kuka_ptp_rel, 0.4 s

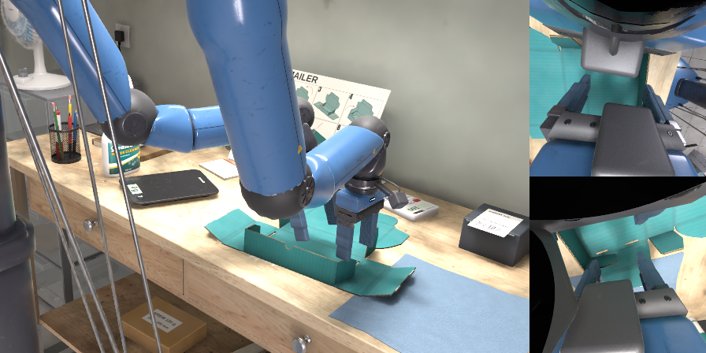R joints -9 16 78 0 -93 -80, 533 -140 62, 2 0 -100, 100 -2 2, 68. L joints -24 21 72 19 -85 -67, 518 -61 80, 0 -35 -94, -100 2 -1, 94. Torso joints 772. Base. Camera -356 -647 597, 71 60 -37, 66 -75 5

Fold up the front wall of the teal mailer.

R: PTP_REL {A1 -0.01, A2 -0.11, A3 0.20, A4 -0.01, A5 -0.05, A6 0.01}
L: PTP_REL {A1 -0.73, A2 -3.71, A3 1.90, A4 -0.05, A5 1.98, A6 0.11}
SET_base({forward -0.4, left 0.0, turn_left 0.00})
